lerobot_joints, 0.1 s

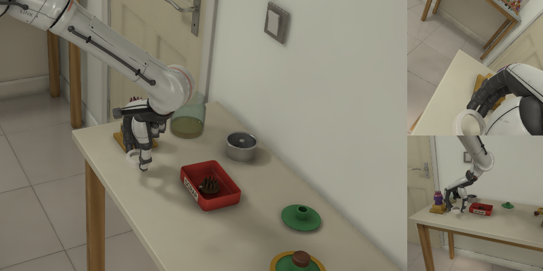R joints 27 31 95 16 82 -146, 583 -120 868, 1 0 -100, 23 97 0, 54, tips 21 28 177, 34 102 178, 9 103 178, -14 58 84, -30 58 76. Torso joints 465. Camera -93 -1206 1751, 53 66 -54, 81 -58 9
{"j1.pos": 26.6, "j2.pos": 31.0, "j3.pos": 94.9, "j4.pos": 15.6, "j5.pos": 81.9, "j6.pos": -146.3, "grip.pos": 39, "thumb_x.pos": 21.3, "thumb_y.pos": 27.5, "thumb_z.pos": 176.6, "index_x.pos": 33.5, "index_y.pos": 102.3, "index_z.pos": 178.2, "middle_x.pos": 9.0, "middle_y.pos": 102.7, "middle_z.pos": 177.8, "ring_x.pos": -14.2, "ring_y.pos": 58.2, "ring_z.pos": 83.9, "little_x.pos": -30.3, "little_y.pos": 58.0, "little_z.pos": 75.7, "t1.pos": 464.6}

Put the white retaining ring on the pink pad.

{"j1.pos": 23.2, "j2.pos": 30.8, "j3.pos": 88.8, "j4.pos": 9.4, "j5.pos": 91.5, "j6.pos": -148.6, "grip.pos": 29, "thumb_x.pos": 22.3, "thumb_y.pos": 42.0, "thumb_z.pos": 174.5, "index_x.pos": 32.5, "index_y.pos": 94.8, "index_z.pos": 177.0, "middle_x.pos": 9.0, "middle_y.pos": 95.2, "middle_z.pos": 175.6, "ring_x.pos": -14.3, "ring_y.pos": 59.2, "ring_z.pos": 79.9, "little_x.pos": -30.3, "little_y.pos": 59.0, "little_z.pos": 72.7, "t1.pos": 464.6}
